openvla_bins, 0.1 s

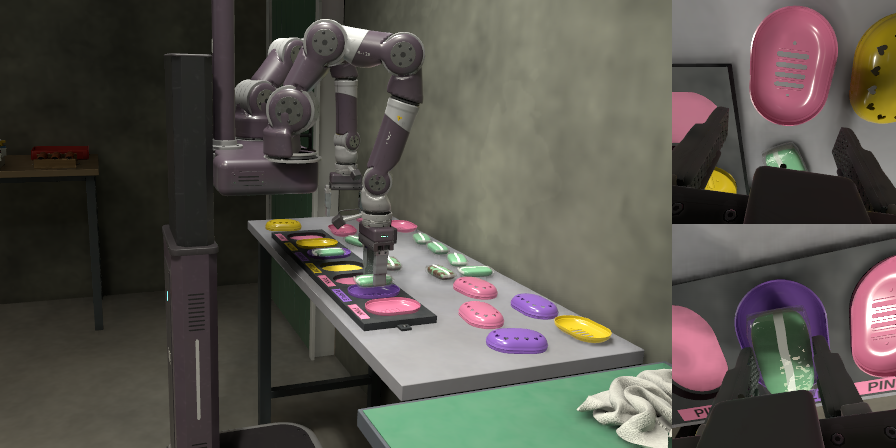R 88 120 1508, -2 97 23, 32 23 -92, 49. L 27 -37 2050, -3 97 23, 99 -1 15, 94. Base. Camera 520, 3 -97 -23

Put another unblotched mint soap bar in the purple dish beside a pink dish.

128 128 128 128 128 128 122 128 128 128 129 127 128 255 128 128 128
